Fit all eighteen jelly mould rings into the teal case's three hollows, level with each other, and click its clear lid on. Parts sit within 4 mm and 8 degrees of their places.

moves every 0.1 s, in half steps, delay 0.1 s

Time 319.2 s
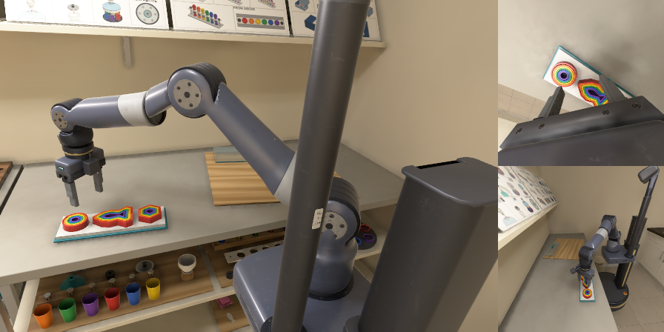C526 R401619431498600503541498591067e480533404

R594498604504524501500
R593498603504524501500
R591498601502524501500
R592498604503524502500
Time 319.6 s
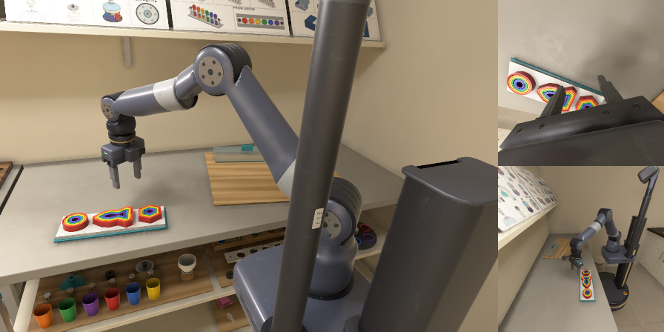C526 R421619453497600506556497583064e491525413

R592498604504522501500
R593498603504522501500
R593498603503522502500
R594498604503524502500
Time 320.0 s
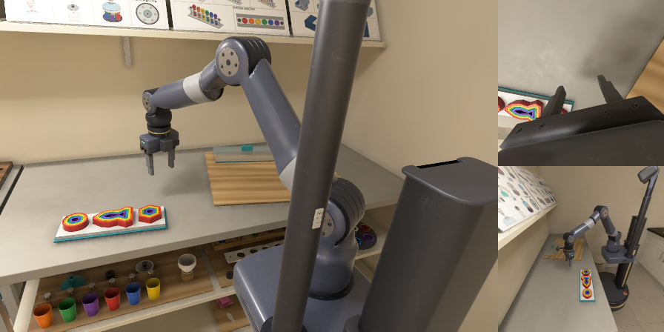C526 R441619476497600508569496572064e501522423

R593498603503524502500
R593498603504524501500
R593498605504522501500
R591498601503522502500
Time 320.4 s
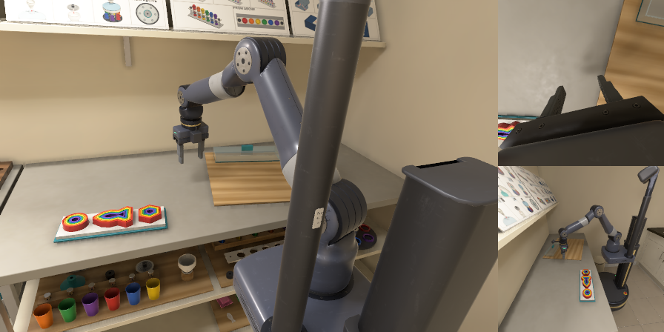C526 R461619499497599511581496558064e510523433

R594498604505524504500
R591498601505522504500
R591498601503522502500
R591498601503524502500
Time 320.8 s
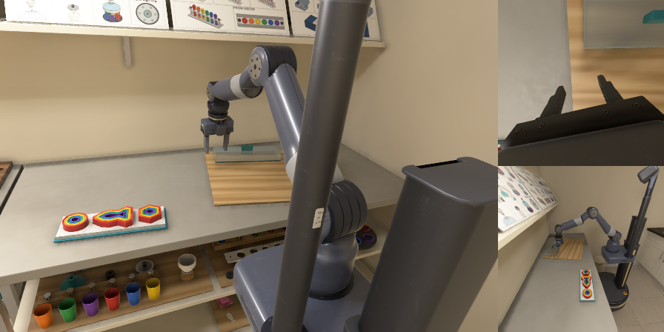C526 R481619522497599513590497543064e518528444

R591498601504524505500
R586500595504520505500
R579502585503518502500
R561506566503516502500
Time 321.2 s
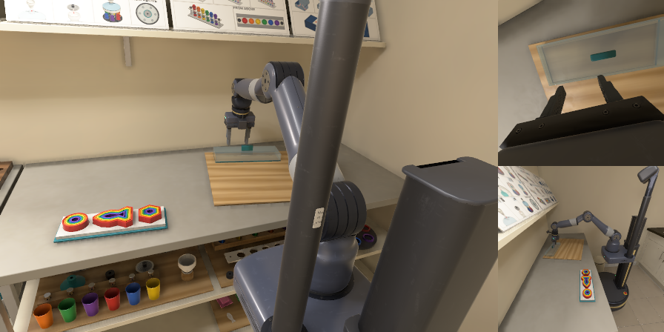C526 R500619544496599515596500527064e527539456

R537510541503510502500
R517512520
R507510508501502498500
R503506500
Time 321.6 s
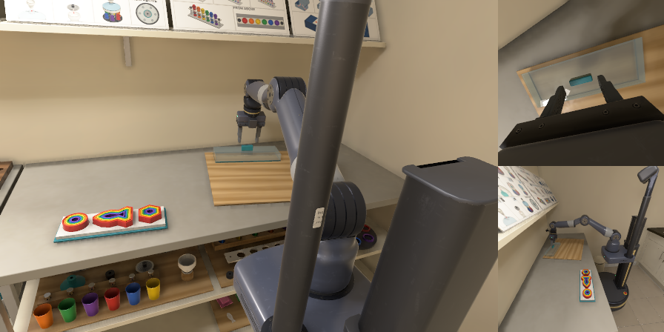C526 R509621554496598517598501520064e531548463

R500502497
hold
hold
hold
hold
